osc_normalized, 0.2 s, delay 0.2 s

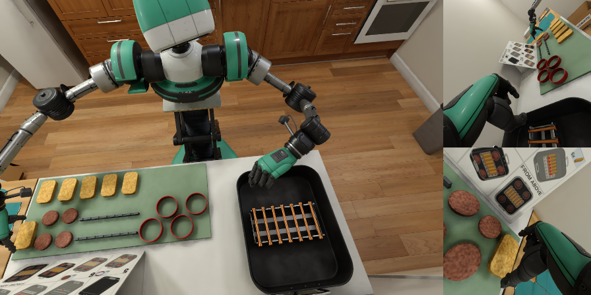R 576 -639 57, 1 -21 -98, 100 5 0, 67, tips 15 -10 124, 15 101 125, 6 43 74, -10 40 66, -21 39 60. L 539 219 222, 34 -25 -91, -24 91 -34, 21, tips 15 -22 124, 15 -72 125, 7 -44 74, -10 -40 66, -21 -39 59. Base. Camera 770 91 846, -51 3 -86, 10 99 -2

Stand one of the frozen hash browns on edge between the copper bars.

[0.000, 0.001, -0.061, 0.001, 0.000, -0.007, -0.48, 0.005, -0.006, 0.001, 0.000, 0.000, 0.000, 0.000, 0.000, 0.000, 0.000, 0.000, 0.000, 0.000, 0.000, 0.000, 0.000, 0.000, 0.000, 0.000, 0.000, 0.000, 0.56, 0.000, 0.000, 0.000, 0.000, 0.000, 0.000, 0.000, 0.000, 0.000, 0.000, 0.000, 0.000, 0.000, 0.000, 0.000, 0.000, 0.000, 0.000]
